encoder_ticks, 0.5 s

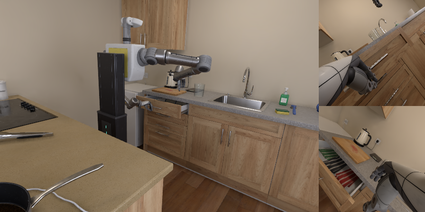R joints 52 76 -83 136 10 -54 86, 546 -227 1054, 17 5 -98, 95 27 18, 71, tips 11 7 134, 25 94 136, 7 95 135, -11 95 131. L joints 25 39 -89 84 -67 -50 129, 502 98 766, 52 -20 -83, -77 30 -56, 0, tips 17 -44 134, 25 -55 135, 6 -54 135, -11 -52 130. Torso joints 861. Base. Camera -1046 -1164 1400, 77 57 -28, 60 -80 4
2643,2918,1098,3592,2166,1437,3027,71,11,7,134,25,94,136,7,95,135,-11,95,131,2333,2495,1031,3002,1283,1482,3515,0,17,-44,134,25,-55,135,6,-54,135,-11,-52,130,861,0,0,2048

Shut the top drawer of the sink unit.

2643,2918,1098,3592,2166,1437,3027,71,11,7,134,24,95,135,7,95,135,-11,95,131,2352,2465,1052,2960,1328,1484,3505,0,18,-47,133,25,-53,135,6,-53,134,-11,-55,131,861,0,0,2048
